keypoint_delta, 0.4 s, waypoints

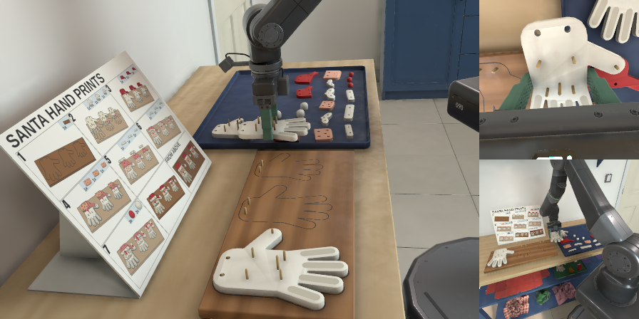R 25 433 986, 0 100 0, 20 0 98, 73. Base. Camera 497, -5 46 89, 99 10 0

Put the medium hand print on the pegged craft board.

R500499346500499505501499495 B500500500
